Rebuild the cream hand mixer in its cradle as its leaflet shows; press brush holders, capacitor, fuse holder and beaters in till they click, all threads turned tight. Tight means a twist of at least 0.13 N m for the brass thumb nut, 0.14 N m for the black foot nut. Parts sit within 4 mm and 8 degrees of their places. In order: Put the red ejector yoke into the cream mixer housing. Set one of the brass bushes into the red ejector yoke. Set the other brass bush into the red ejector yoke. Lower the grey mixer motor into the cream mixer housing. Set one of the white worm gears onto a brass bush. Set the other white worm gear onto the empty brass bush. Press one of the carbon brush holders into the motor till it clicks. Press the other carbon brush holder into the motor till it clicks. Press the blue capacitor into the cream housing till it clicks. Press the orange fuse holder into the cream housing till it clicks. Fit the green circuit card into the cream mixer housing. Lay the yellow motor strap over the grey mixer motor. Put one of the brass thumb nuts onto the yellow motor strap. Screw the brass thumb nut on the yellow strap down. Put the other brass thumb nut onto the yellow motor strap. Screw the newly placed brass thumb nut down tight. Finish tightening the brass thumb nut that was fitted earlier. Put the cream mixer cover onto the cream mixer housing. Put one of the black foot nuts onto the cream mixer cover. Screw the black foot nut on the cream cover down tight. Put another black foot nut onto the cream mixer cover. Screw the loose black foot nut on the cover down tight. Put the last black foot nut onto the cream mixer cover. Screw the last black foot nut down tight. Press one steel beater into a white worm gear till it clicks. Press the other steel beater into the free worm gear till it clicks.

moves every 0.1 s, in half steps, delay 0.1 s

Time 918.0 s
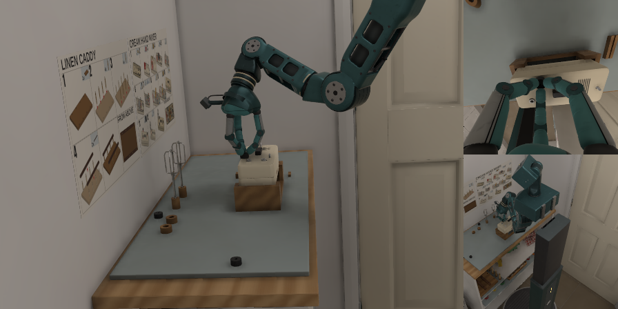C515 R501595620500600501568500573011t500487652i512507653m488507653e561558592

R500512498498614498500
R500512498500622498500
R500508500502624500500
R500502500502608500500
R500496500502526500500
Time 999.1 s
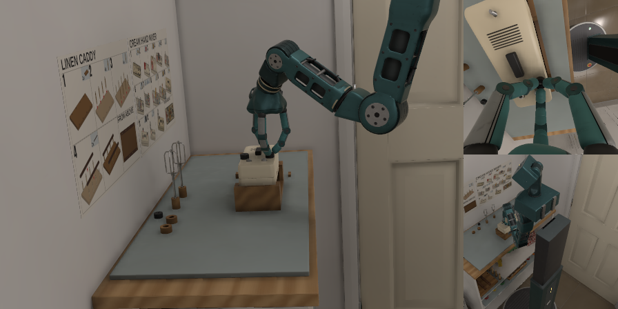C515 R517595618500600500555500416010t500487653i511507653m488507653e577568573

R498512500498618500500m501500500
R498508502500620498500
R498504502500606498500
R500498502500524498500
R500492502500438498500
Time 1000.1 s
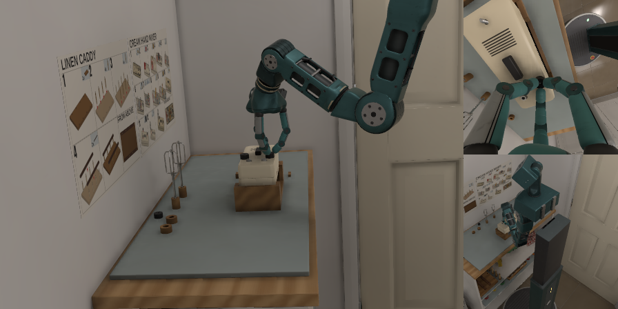C515 R517595618501600500557499418010t500487653i512507653m489507653e576568574

R500514502500566500500i500500499
R498514500498610500500
R498512502498620498500
R498508502498620498500
R500504502500604498500i499500500
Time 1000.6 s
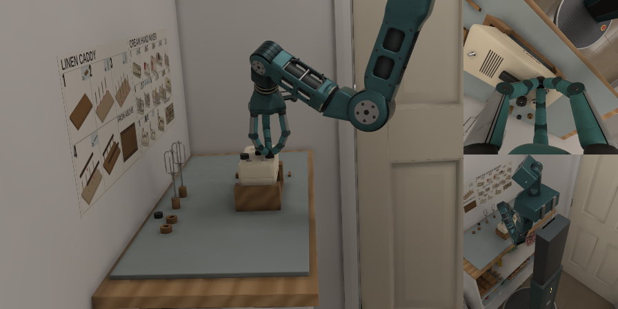C515 R516595618499600499495499400010t500487652i512507652m489507652e571566574

R500498502502524498500
R500492500500438498500
R502494500500394498500
R504498500500386500500
R504506500500386500500
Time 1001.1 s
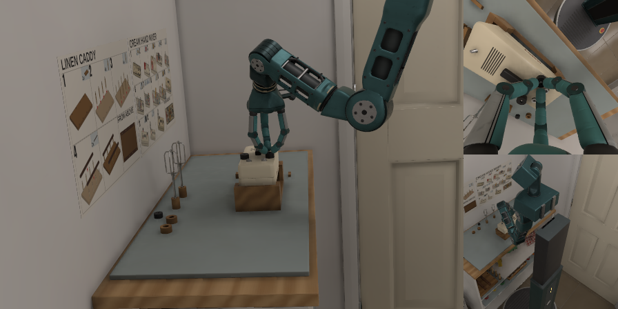C515 R516594618500600499519499402010t500487653i512507652m489507653e571566575

R500510500502400500500
R500512500502480502500
R500514500500566500500
R500514500498610500500i500500501
R500512500498620498500
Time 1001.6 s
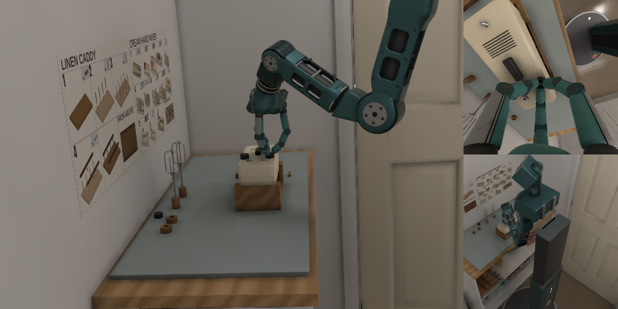C515 R517595618499600500537500407010t500487653i511507652m488507652e576568573

R498510500500620498500
R498504500500604498500
R498498500500524498500i501500502
R498494500500438498500
R500494498500394498500
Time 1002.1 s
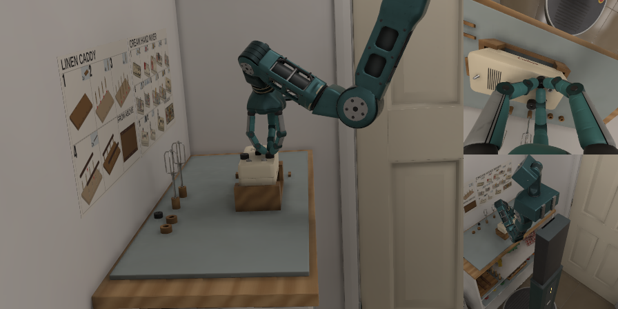C515 R516595618500600499477499403011t500487653i512507653m488507653e566564576

R504498498502394500500
R504500500502434502500i500500499
R502500502502476502500
R498500502500496500500i500500499
hold
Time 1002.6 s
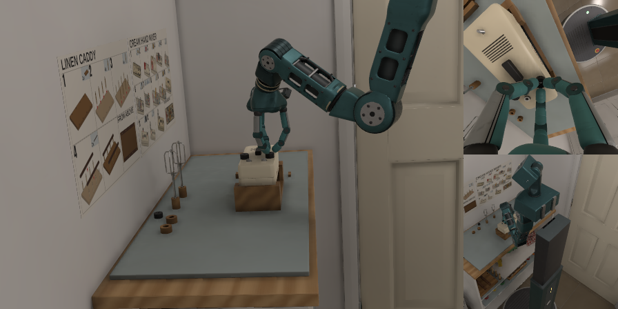C515 R517594618500600500538500407010t500487653i512507653m489507653e575567574

R500502500500492500500
R502508498500452500500
R502510498500424500500
R502514500500484500500
R500516502498566500500
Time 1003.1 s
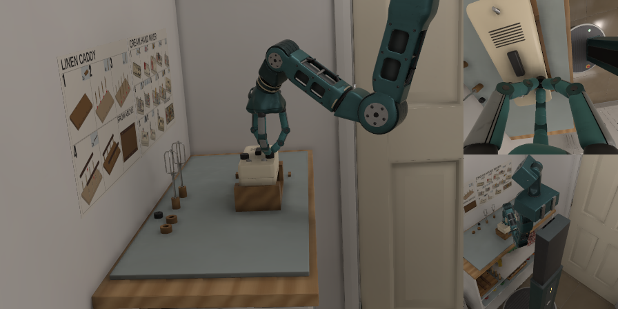C515 R517595618500600500565500424008t500487653i509505651m489507653e577568574

R498516502498608500500
R496514500500618498500i504502503
R496510500500620498500
R498506502500604498500i505503504
R498500502500524498500
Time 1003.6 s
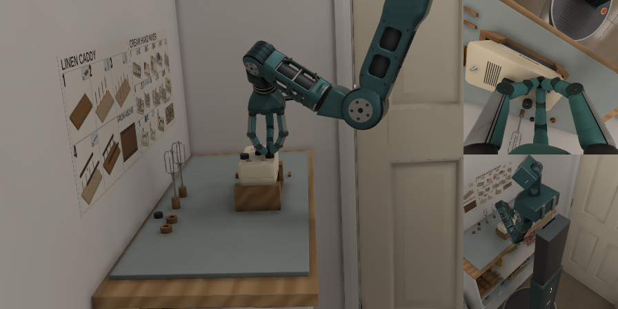C515 R517595618499600500474500403008t500487652i509505651m488507653e568565575

R498494500500436498500i506503504
R502496498500392500500
R504500498500384500500i504502502
R502508498500384500500i499500499
R500514500500398502500i498499498
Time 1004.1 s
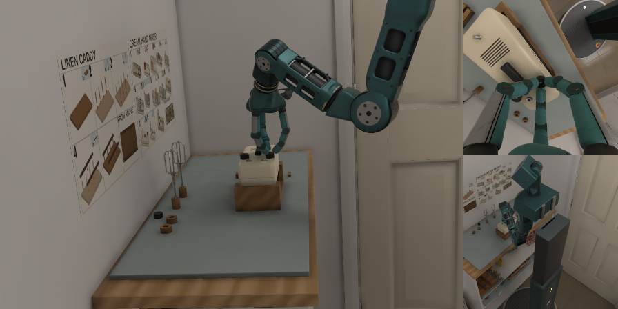C515 R516595618501600499539499408012t500487653i515508655m489507653e573567574

R500516502500478502500i497498498
R500518500500566500500
R500516500500610500500
R500514500500618498500
R500510500498620498500i497498499
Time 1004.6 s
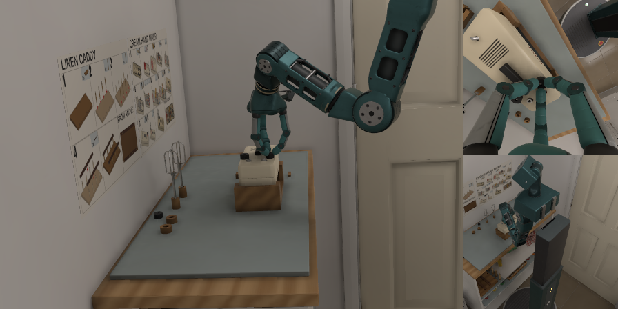C515 R516596618499600500516500401011t500487652i513508653m489507652e574567574

R500504500500604498500
R500498500500524498500m499500501
R500492500500438498500
R502492500500394498500i497498498
R502498500500384500500
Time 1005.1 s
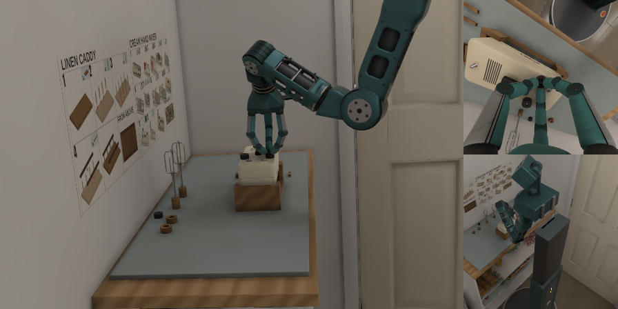C515 R516595618500600499497499400011t500487653i512507653m488507653e568565575

R502508500500384500500i499500500
R500514502500400502500i501501501
R500516502500480502500
R500520500500566500500i503502502
R500520498500610498500i504503503
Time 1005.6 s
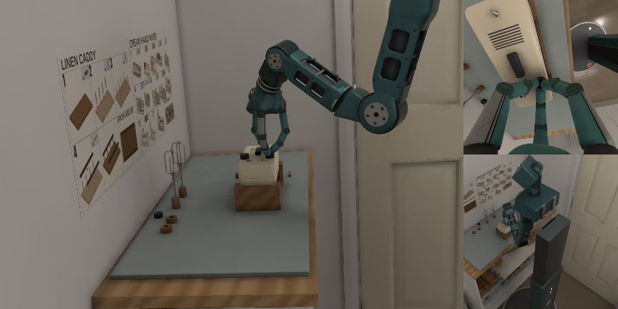C515 R516595618499600500555500417008t500487653i508505650m487507653e577568574

R498518498498620498500i505503504m501499500
R498512500498620498500i506504504
R498506500500604498500i508505505
R500498498500524498500i509505506
R500494498500438498500i510506506
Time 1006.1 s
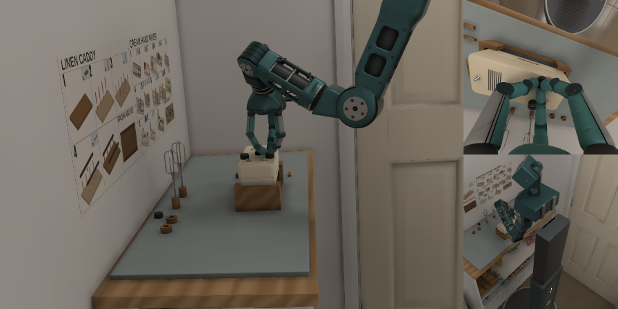C515 R516595618499600500465500406008t500487653i508505650m488507653e566564576

R504496498500394498500
R506500497500384500500i507504503
R504508498500384500500i503502501
R500512502502400502500i497498498
R498516502502480502500i495497497
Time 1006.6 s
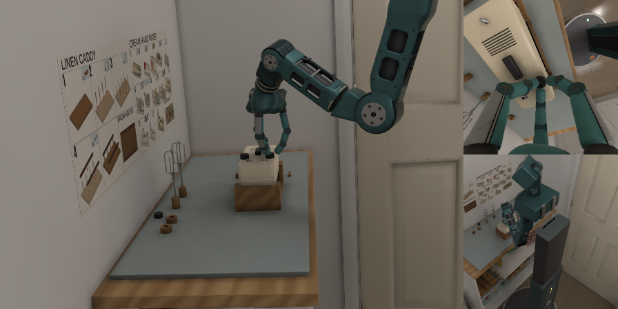C515 R516595618501600500557499418014t500487652i517510655m489507653e576568574

R500518500500566500500
R500516500498610498500i496498498
R500514500498620498500i496498498
R500508502498620498500i495497498
R502502502500612498500
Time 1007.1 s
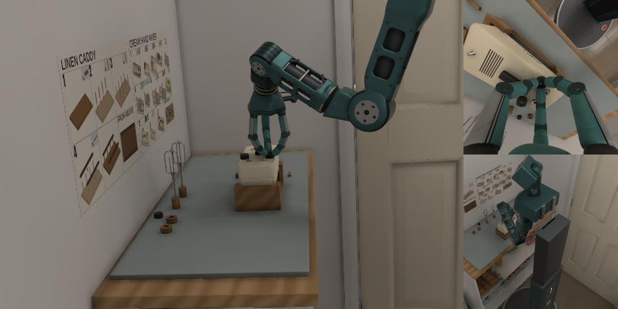C515 R516596618499600500495500400013t500486652i515508654m488507653e571566574

R502494498500572498500
R500490498502528498500i493496497
R498492498m502499499
Ri497498499
R500498500i501500501
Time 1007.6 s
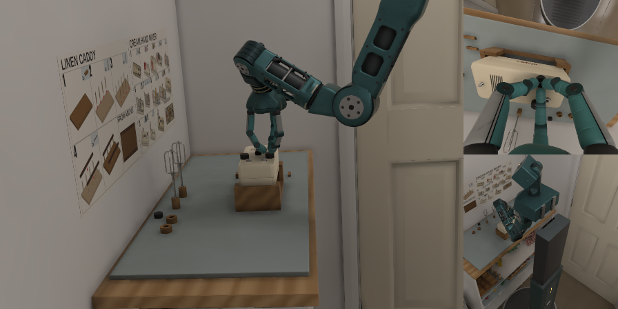C515 R516594618499600501455500411008t500486653i509505651m488507653e564563577

Ri503501501
hold
hold
R500500500500486500500t500495500i505503500m495503500
R500500500500472500500t500491500i508505500m492505500
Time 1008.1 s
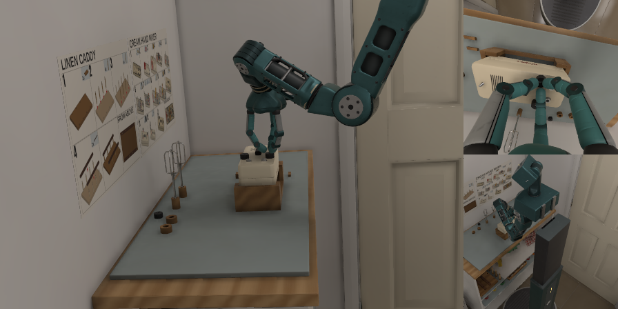C515 R516594618500600501455500410010t500486653i511506652m489506652e563563577

R502502500500458500500
R502500500500450500500
R502500500500446500500
R500500500500444500500
R500502500500444500500
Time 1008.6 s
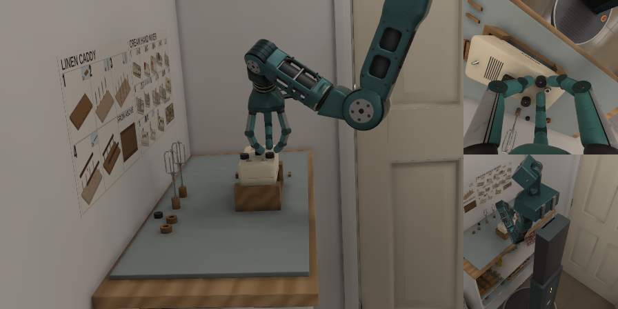C515 R517594618500600500497500400028t500478653i519511652m481511652e569565575

R500500500500446500500
R500500500500446500500
R500500500500446502500
R502502500500446502500
R500502500500448500500
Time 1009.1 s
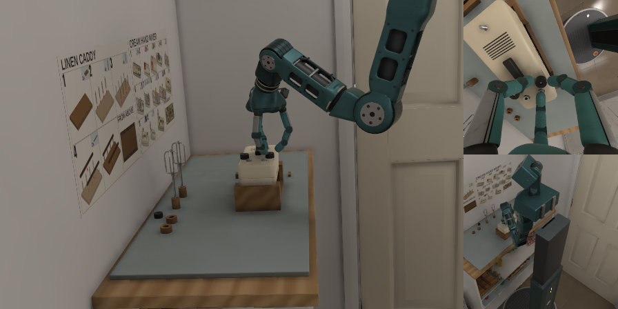C515 R516594618500600500547500412028t500478653i519511652m481511652e575567574

R500500500500456500500
R500502500500468500500
R502510500500484500500
R500516500
R500514500
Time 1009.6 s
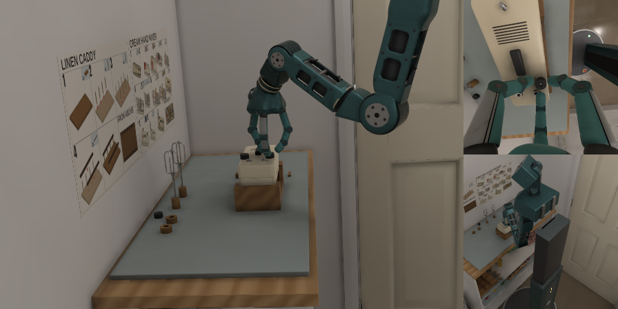C515 R517596618500600500571500429028t500478653i519511652m481511652e578568573

R500510500
R500506500
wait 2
Rt500503500i498499500m501499501
Rt500509500i493496500m506497501
Rt500507499i495497500m504498500
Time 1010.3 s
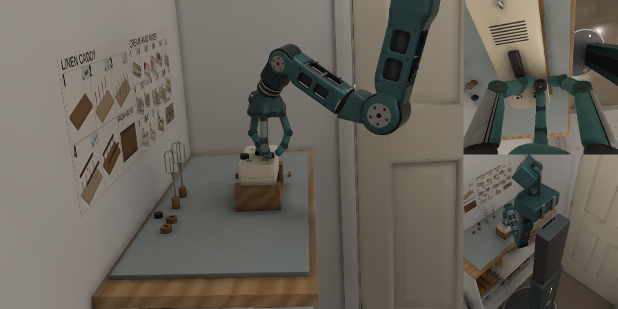C515 R517597618500600500570500429026t500478653i519511652m482510652e579568573

Rt500507497i491495496m509495496
R500502500t500516490i480488486m521488485
R500502500t500519489i477487484m524486483
Rt500518490
Rm522487485
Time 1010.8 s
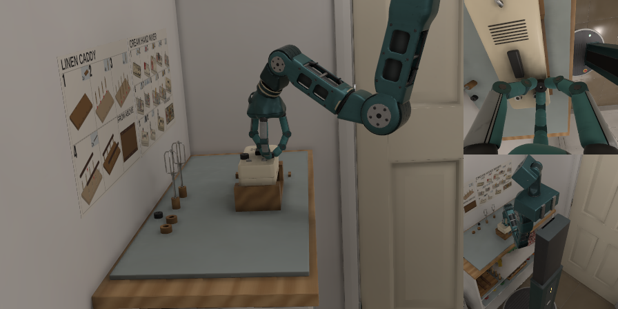C515 R516598618500600500570500429015t500485651i514508651m486508651e579568573

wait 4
R500498500500526500500
R500500500500554500500
R500500500500568500500
R500498500500568500500t500518490i477486484m523487484
R500498498500568500500t500520488i473485480m526485481
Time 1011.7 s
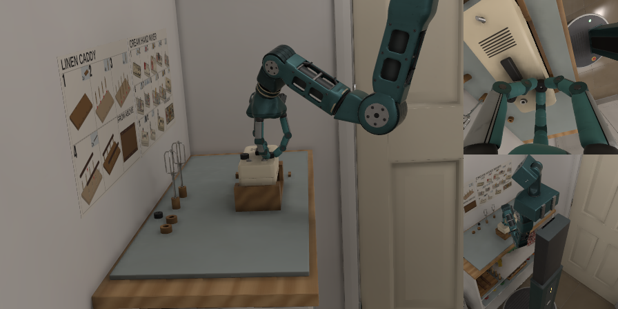C515 R516598618500600500544500410015t500485651i514508651m487508651e577568573

R500498498500568500500t500523486i470483477m529483478
R500498498500568500500t500524485i469482475m530483476
R500498498500568500500
R500498498500568500500
R498498498500564500500
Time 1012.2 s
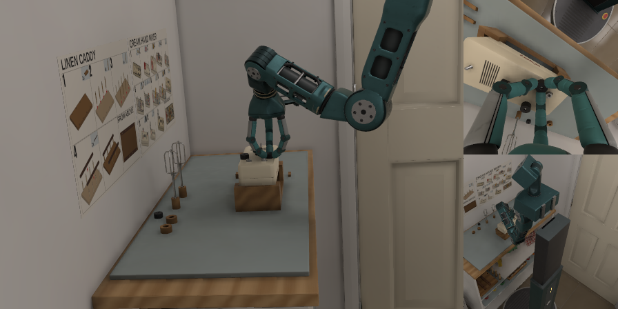C515 R517598618500600500483500401014t500486651i514508651m486508651e569566575

R496498500500540500500i471484477
R496498502500516500500
hold
hold
R496496502t500512494i484491490m518490490
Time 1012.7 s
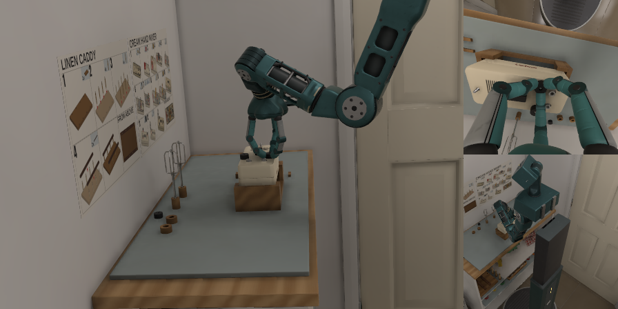C515 R517598618500600500455500411014t500486650i512507650m485509651e565564576

R496494502t500501500i499500500m501500500
R496492502t500499500i501500500m499500500
R496490500t500498500i501501500m499500500
R496484500t500498499i501500499m499501499
R496480500500498500500
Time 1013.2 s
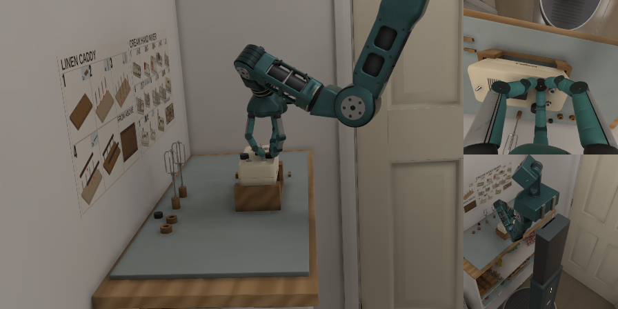C515 R517596618500600500454500411019t500483651i515509651m483510652e565564576

R486480498500488500500t500498500i502501500m499501500
R471480493502474500500t500497501i504502501m498501501
R446474478502460500500t500496501
R426468462500450500500t500496502i503502502m498501501
R414466455496452498500i502501501
